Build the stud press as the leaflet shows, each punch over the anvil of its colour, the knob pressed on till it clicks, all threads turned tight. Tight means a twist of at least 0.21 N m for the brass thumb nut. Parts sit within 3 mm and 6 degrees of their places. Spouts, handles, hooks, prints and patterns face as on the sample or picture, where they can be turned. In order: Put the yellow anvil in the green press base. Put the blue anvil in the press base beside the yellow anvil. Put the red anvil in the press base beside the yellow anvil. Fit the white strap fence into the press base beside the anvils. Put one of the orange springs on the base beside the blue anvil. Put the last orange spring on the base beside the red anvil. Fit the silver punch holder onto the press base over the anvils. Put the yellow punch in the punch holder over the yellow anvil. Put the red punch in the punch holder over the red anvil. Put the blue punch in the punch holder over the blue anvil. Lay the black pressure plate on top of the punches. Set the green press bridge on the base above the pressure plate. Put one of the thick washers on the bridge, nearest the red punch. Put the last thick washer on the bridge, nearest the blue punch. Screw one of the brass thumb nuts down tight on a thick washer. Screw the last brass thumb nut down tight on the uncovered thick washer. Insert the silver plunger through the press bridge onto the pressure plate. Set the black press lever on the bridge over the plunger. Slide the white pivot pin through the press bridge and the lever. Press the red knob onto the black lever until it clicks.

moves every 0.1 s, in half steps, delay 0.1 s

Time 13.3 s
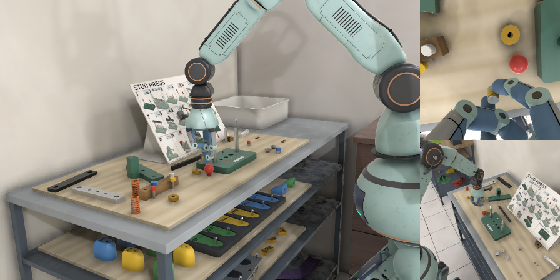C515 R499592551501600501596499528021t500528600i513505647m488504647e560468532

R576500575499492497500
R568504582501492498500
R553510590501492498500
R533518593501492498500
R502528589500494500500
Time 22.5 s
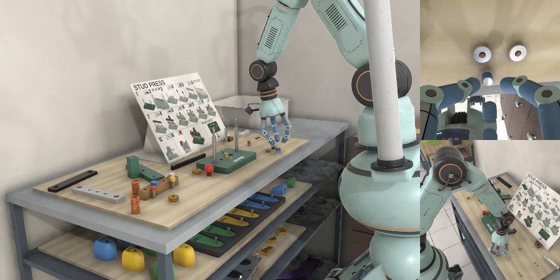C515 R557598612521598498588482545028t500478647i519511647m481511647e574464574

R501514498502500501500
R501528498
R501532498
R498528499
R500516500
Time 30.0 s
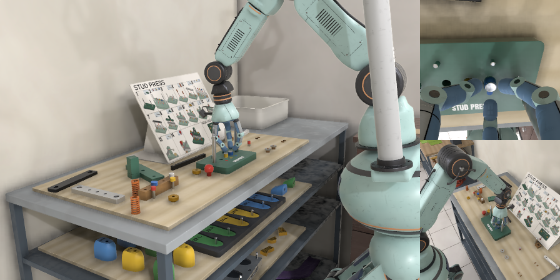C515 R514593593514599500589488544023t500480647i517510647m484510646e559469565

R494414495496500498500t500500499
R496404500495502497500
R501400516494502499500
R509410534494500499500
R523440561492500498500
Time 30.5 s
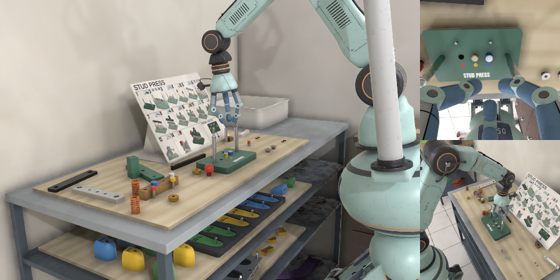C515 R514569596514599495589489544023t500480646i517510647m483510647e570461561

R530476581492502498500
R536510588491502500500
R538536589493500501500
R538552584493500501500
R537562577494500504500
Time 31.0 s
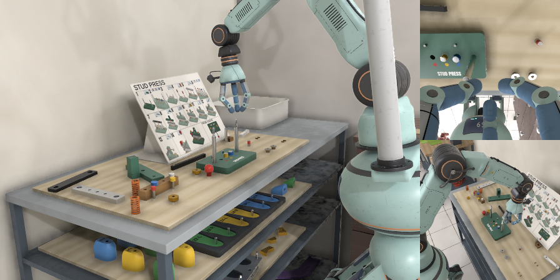C515 R525575620514598486590494544023t500480646i517510647m483510647e569467574

R533570571494500504500
R531572566495500504500
R531574558495500504500
R526572549
R519558537499500502500
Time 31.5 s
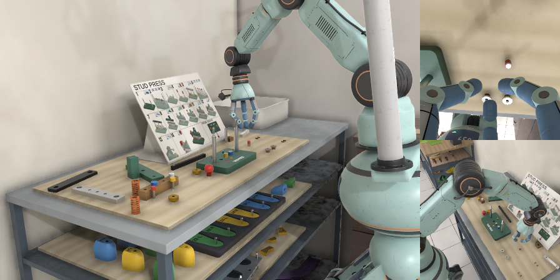C515 R533594636510598481590499544023t500480646i517510647m483510647e567479589

R513542523
R506522510
hold
hold
hold
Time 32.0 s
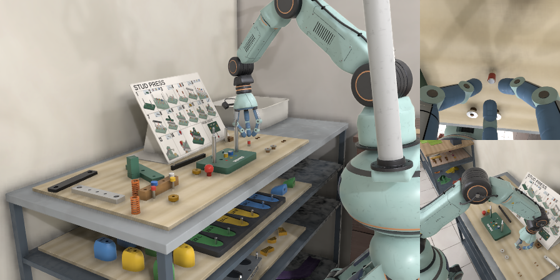C515 R534598638510598481590499544023t500480646i517510647m483510647e567483593

R500514500
R500528500500498500500
R500532500
R500528500
R500516500
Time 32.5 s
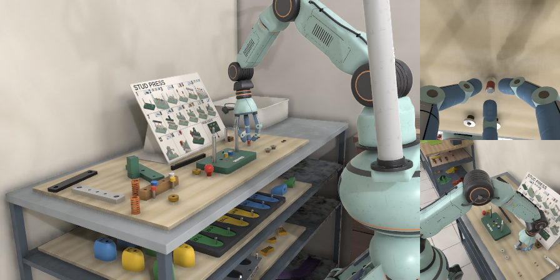C515 R534604638510598481589499545023t500480646i517510647m483510647e565486594

hold
R500500500
hold
Rt500504500i495497499m504498500
hold
Rt500504500m504498500
Rt500504500i496497500m504497500
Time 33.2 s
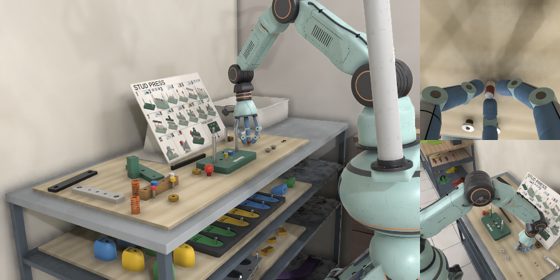C515 R534605638510598481589499545014t500485646i512508646m487508647e565486595

Rt500504500m504497500
Rt500504500i496498500m504497500
Rt500504500i496497500m505497500
Rt500502499i496497498m505498498
Rt500507496i490494494m511494493
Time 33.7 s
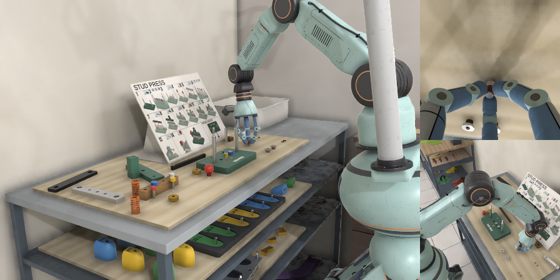C515 R534605638510598481589499545008t500488647i510506647m489506648e565486595

Rt500512493i484491489m516491488
Rm516491489
hold
Rm515492491
hold
hold
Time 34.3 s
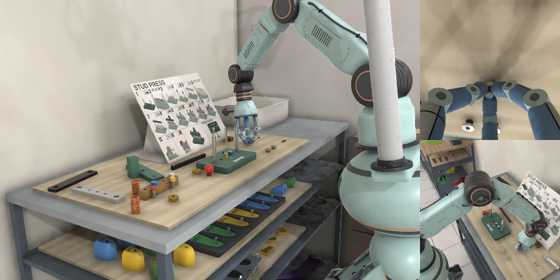C515 R534605638510598481589499545006t500488646i509505646m491505646e565486595

R500490500
R500482500
R500480500
R500482500
R500488500
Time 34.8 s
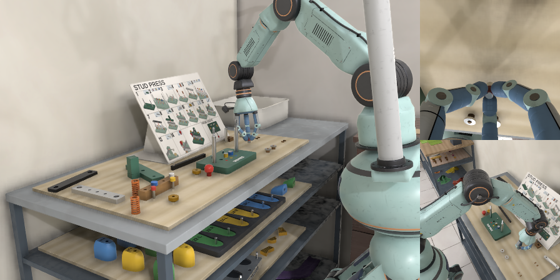C515 R534601638510598481589499545006t500488646i509505646m491505646e566484593

hold
hold
hold
R496482491
R490460479
R484440465
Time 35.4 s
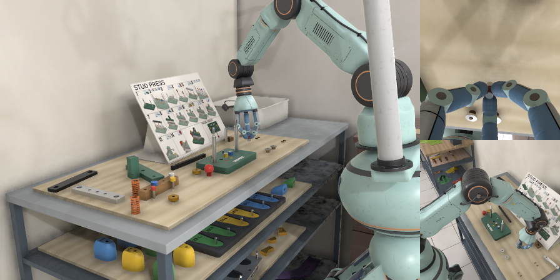C515 R533596636510598481589499545006t500488646i509505646m491505646e567481591

R479430453
R475424444
R470426440502500501500
R468426436
R469430433499500502500
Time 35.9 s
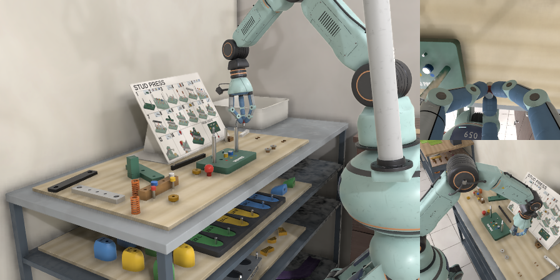C515 R527578623510598483589499545006t500488646i509505646m491505646e570468577

R469434430m514491491
R465440428499500502500
R463450423
R462464417499500502500
R459490414
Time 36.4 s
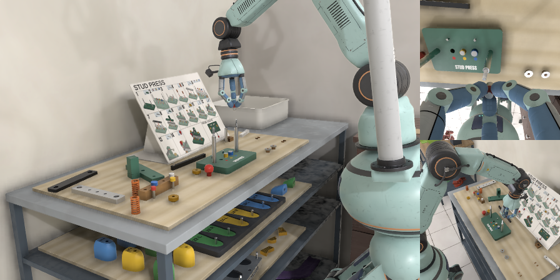C515 R516561600508598483589500545006t500488646i509505646m491505646e573460563

R461520419499500502500
R467552433
R475578449499500502500
R483592467
R490596479501502503500
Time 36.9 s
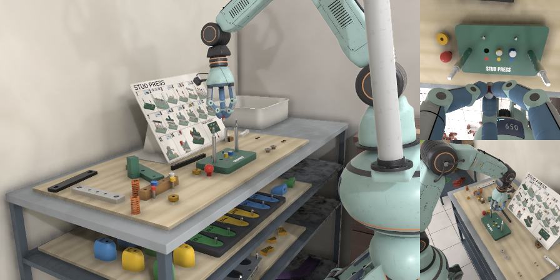C515 R508574584507598483589501546006t500488646i509505646m491505646e566463561

R493594487
R497586492
R499568497499500502500
R500548500
R500524500
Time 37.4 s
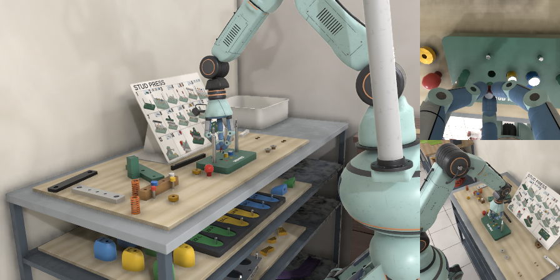C515 R507597582506598483589502545006t500488646i509505646m491505646e556472565

hold
hold
hold
R500504500499500502500
R499508502
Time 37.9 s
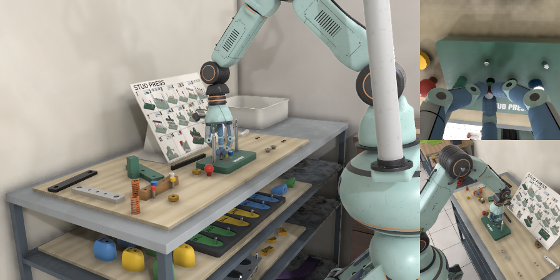C515 R507599581505598483589503545006t500488646i509505646m491505646e556472566

R499510502497500501500
R500510500
R500510500
R500508500
R500504500
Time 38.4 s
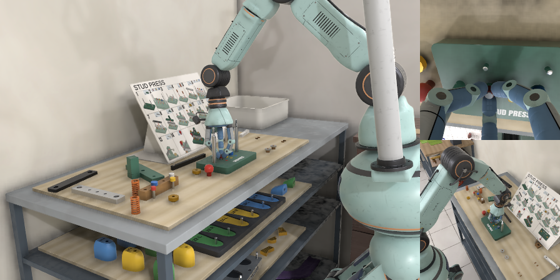C515 R506602582505598482589504545006t500488646i509505646m491505646e555474567

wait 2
Rt500506497i492496496m507496496
Rt500499500i499500500m501500500
Rt500498500i502501500m498501500
Rt500496500i504502500m497502500
hold
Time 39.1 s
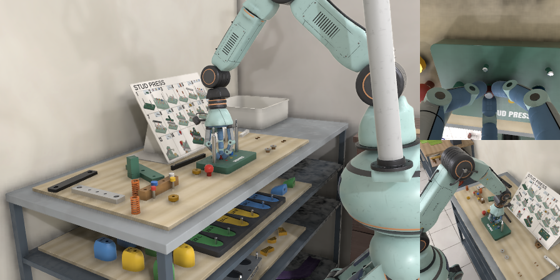C515 R506602582505598482589504545011t500486646i511506646m488506647e555474567

hold
Rt500501500
Rt500501500
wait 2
R500484500
R502464501
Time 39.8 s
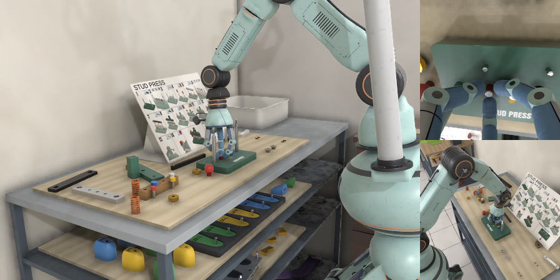C515 R506601582505598482589504545014t500485646i513507646m487507647e555473566

R503444504500498500500t500499500i502501500m499501500
R503430508501494503500
R505418521501488503500
R511412535500482504500m499501500
R516418553502476505500t500499500
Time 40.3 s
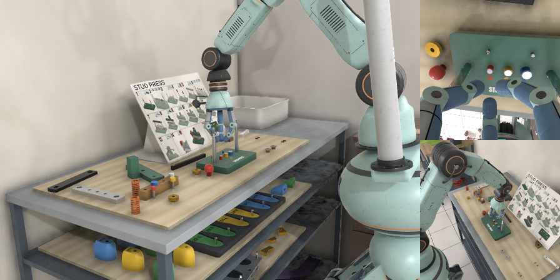C515 R508580586504598483585506552017t500484646i515508646m486508647e566464563

R519430568504474506500
R521448581504472506500
R524464589502470505500
R527476597504470506500
R527488597506468505500
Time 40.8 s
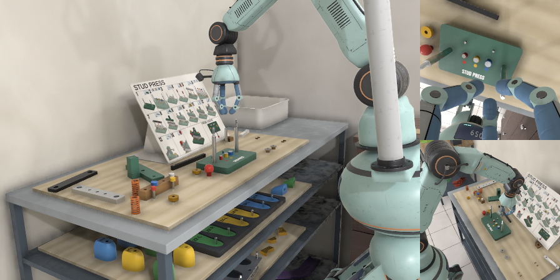C515 R513567606502599485569509572018t500483646i515508646m485508647e572462568

R527500597506466505500
R526508599504466505500
R526514599506466505500
R528520598506466505500
R529526593507466504500
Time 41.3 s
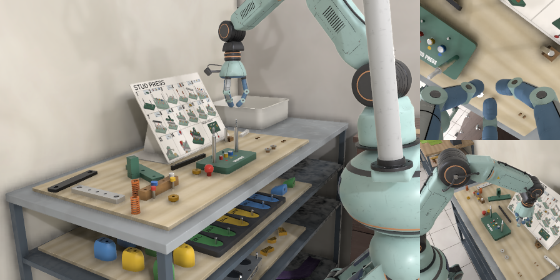C515 R522569636500600490540509591018t500483646i515508646m485508647e572469580

R526532594508466502500
R525536592508468502500
R525540592506468501500
R524544589506470501500
R523550586506472501500
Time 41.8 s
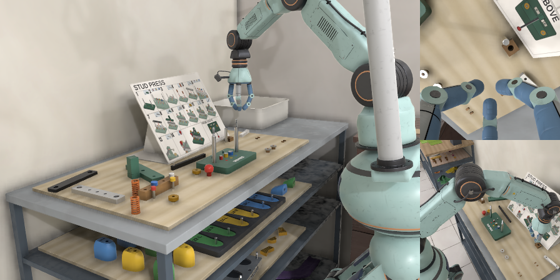C515 R529578659500600495513505599018t500483646i515508646m485508647e571482595

R523556582506474501500
R521562578506476501500
R517568567504480500500
R515572555504482500500
R509560534
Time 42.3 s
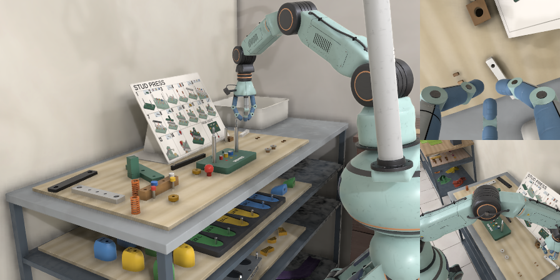C515 R535597681501600499489501599018t500483646i515508646m485508647e571501609

R503542515
R500524504
R499506502
hold
hold
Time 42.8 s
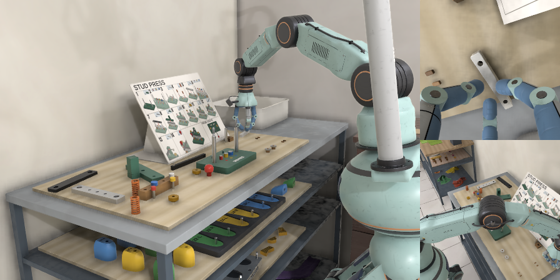C515 R536603683500600500488500599018t500483646i515508646m485508647e570505611

Rt500502500i503502499m501499500
hold
Ri504503500
Ri505503501
Ri506503501
Ri506503501
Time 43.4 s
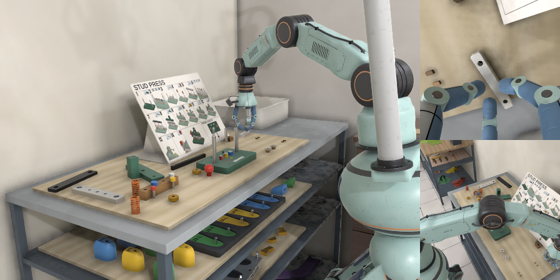C515 R536603683500600500488500599020t500485646i519511646m486508647e570505610

hold
Ri502502500
Ri501501500
hold
hold
R501510498
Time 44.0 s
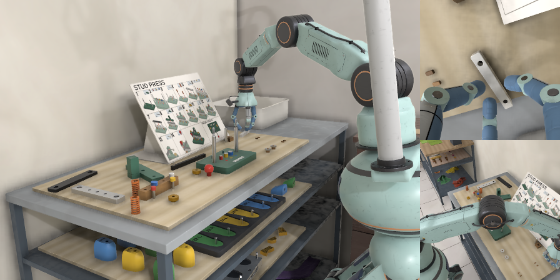C515 R536603683500600500488500599023t500485646i524514647m486508647e570505610

R504518497499500502500
R503520499
R500518500
hold
R500502500
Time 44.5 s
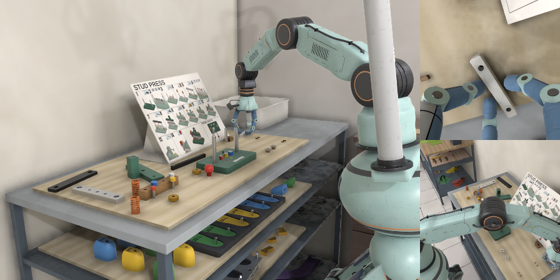C515 R536607682500600500488500599023t500485646i524514647m486508647e570507611

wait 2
R500502500t500504500i496497500m504498500
hold
R500502500t500504500i496497500m505498500
Rt500504500i495498500m505498500
Rt500504500i495498500m504498500
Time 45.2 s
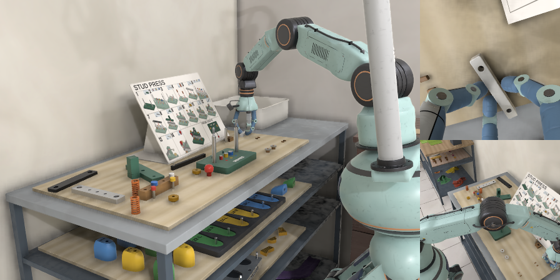C515 R536608682500600500488500599013t500490646i520511647m491505647e570507611

Rt500504500i495498500m504497500
Rt500504500i500500499m500500499
R500492500t500505497i492495496m508496495
R500482500t500510493i484491491m515492490
R500478500t500514491i478487488m520488486
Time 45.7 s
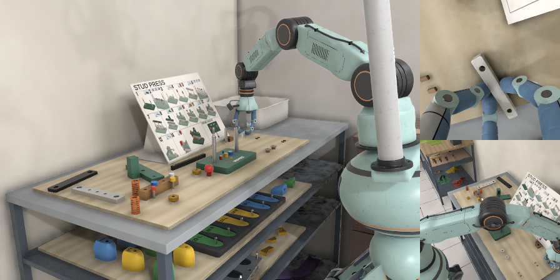C515 R536606682500600500488500599009t500493646i519511647m493504646e571506611

R501482498
R500488500m518490487
hold
hold
hold
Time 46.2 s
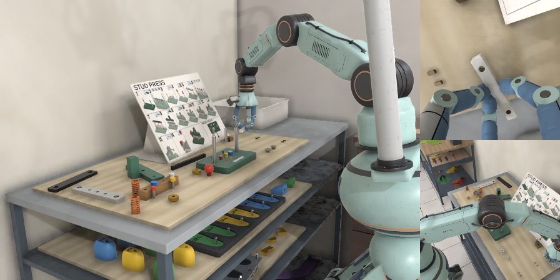C515 R536603682500600500488500599006t500493645i517510646m494502645e571504610

R497482489
R492460476
R485446454502502501500
R480440434
R476440420501502503500
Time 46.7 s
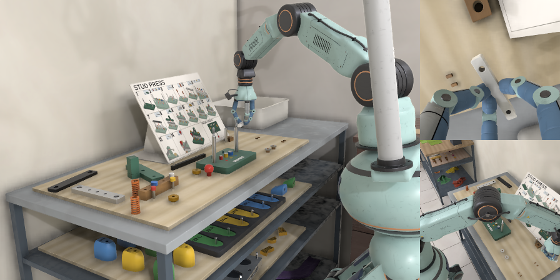C515 R532591671499600501489499599006t500493645i517510646m494502645e570491603

R474444415500504504500
R475448413500504504500
R472452409500504504500
R471458408500504504500
R471460408500506504500
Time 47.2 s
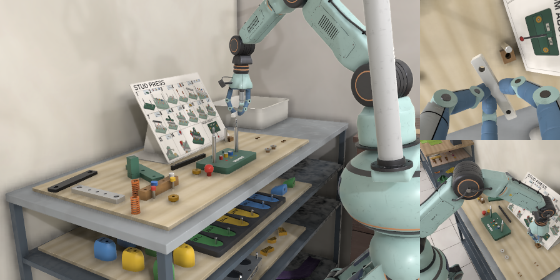C515 R524577646494600503493497600006t500493645i517510646m494502645e572472585

R471466408500506504500
R471470407500504504500
R471476404499504506500
R472482402499506506500
R468492400499506506500
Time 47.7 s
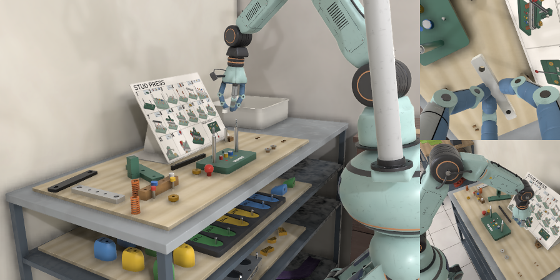C515 R516571623490599504498496600006t500493645i517510646m494502645e575461568

R468502400497504505500
R470518406497504505500
R471534411499504506500
R475556422499504506500
R481572436497504505500
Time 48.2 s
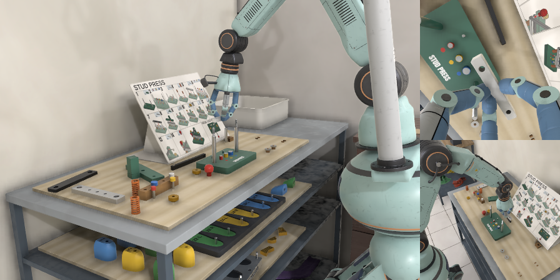C515 R507580596484599504503496600006t500493645i517510646m494502645e574458560

R485584454
R491584473498502504500
R496570487
R500548496
R500524500
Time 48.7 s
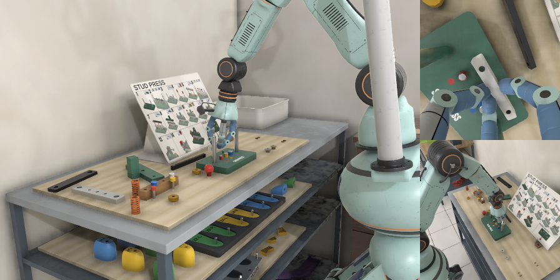C515 R506597590483598504504497600006t500493645i517510646m494502645e563466563

hold
R500500500
hold
hold
R500500500498500495500
R498502499497498487500
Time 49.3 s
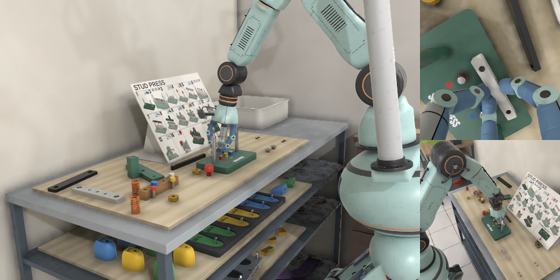C515 R506599590485599503504498600006t500493645i517510646m494502645e562466564

R497504501498498486500
R499504502498500486500
R500502500498500486500
R498502499497498487500
hold
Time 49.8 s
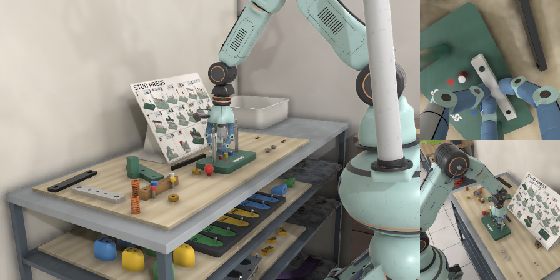C515 R506600590498600500502500600006t500493645i517510646m494502645e558470564

R500500500499500497500
hold
hold
R499502502
R499504502
hold
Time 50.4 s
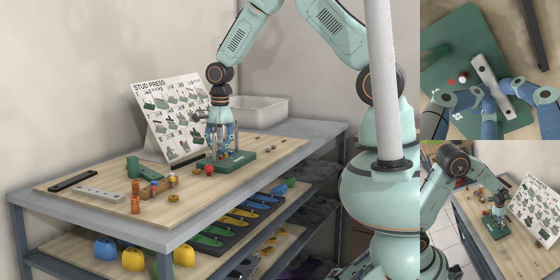C515 R506600590498600500503500600006t500493645i517510646m494502645e558470565

hold
hold
R502502501
R502506501502500501500
R500508500
R500508500
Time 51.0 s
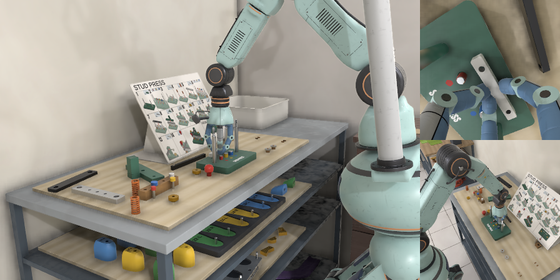C515 R506601591498600501502499600006t500493645i517510646m494502645e558471565

R500510500
R500508500
R500504500
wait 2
Rt500493501i505503500m495504501
hold
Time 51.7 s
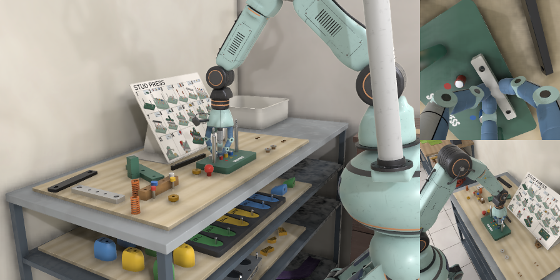C515 R506602591498600501503499600007t500492645i518510646m494503645e557471565

Rt500494501i504502499m495504501
Rt500495502i503502500m494505502
R500502500t500494502i501500500m494505502
Rt500493503i499499500m493506502
Rt500493503m494505502
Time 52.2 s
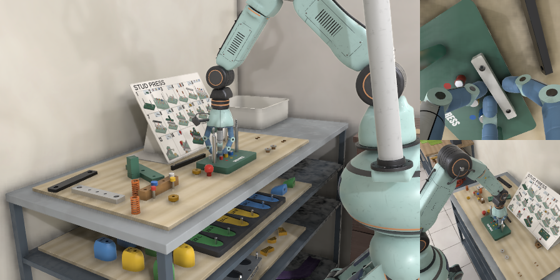C515 R506602591498600501503499600020t500486646i522512646m487508646e557471565

Rm495504503
Rt500496502m498501502
hold
Rt500503499m504497499
Rt500505498i500500501m506495498
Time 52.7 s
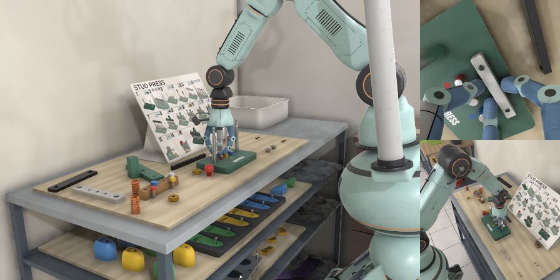C515 R506602591498600501503499600022t500484648i521512646m486509647e557471565

R500502500t500507497m506494498
R500484500t500506497m505494498
R500462500t500501500m501499500
R499444497t500497501m498502501
R496432495t500496502m497503501
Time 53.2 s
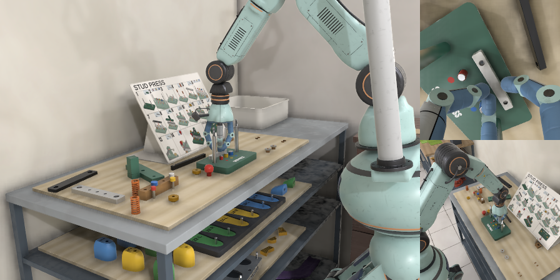C515 R505593590498600501503499600014t500489646i521512647m491504646e561468563

R489420487m497503501
R481412477
R470414462
R459422452498500499500i501501500
R451438443
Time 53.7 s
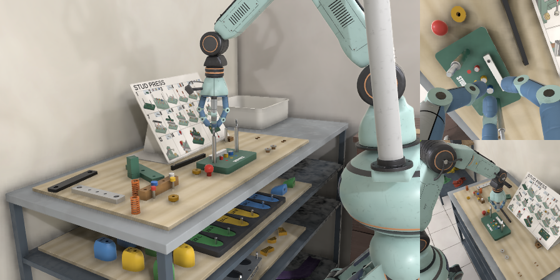C515 R497570581498600501503499600018t500487647i521512647m488507647e568460556

R443454435498500499500
R436470427
R436484424498502499500
R436496424
R434504423498500499500
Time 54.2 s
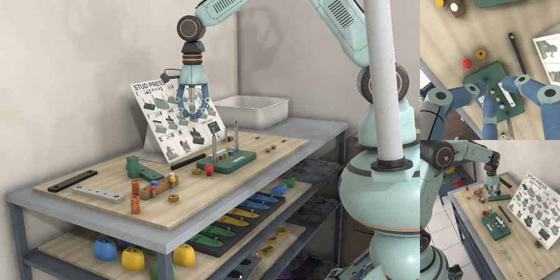C515 R480565561499600501504500600018t500487647i522513647m488507647e560464550

R434514423498500499500
R436522424
R436530427500502500500
R438534428
R438542428
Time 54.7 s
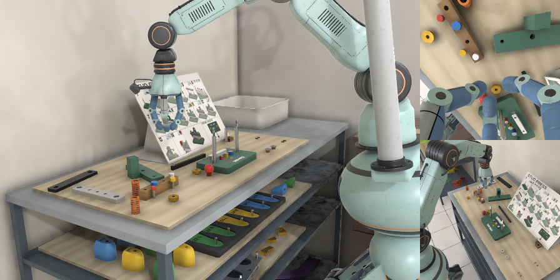C515 R462572541501600501505499600018t500487647i522513647m488507647e545476542

R441548431499502502500
R445554436
R448562440
R457568449500500500500
R465570459
